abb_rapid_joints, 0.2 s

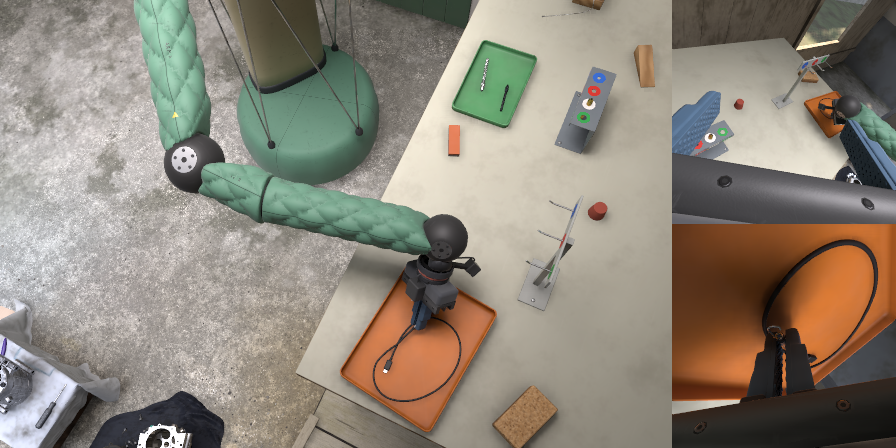R joints 70 20 -77 70 -147 92 136, 1013 -133 27, 41 -44 -80, 91 13 39, 5. L joints 32 82 -10 139 60 -56 -122, 641 367 437, 88 -27 -38, -19 -96 23, 110. Torso joints 646. Camera 1214 -307 1230, -36 9 -93, 45 89 -9
T_ROB_R: MoveAbsJ [69.9,20.0,-77.1,70.3,-146.9,92.1,136.1], vmax, fine, tool0;
T_ROB_R: g_MoveTo 5.5;
T_ROB_L: MoveAbsJ [32.2,82.1,-10.1,139.2,59.6,-55.5,-122.0], vmax, fine, tool0;
T_ROB_L: g_MoveTo 110.0;
Set_torso [645.8];

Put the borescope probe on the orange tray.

T_ROB_R: MoveAbsJ [69.9,19.8,-77.1,70.1,-146.9,92.4,136.4], vmax, fine, tool0;
T_ROB_R: g_MoveTo 18.5;
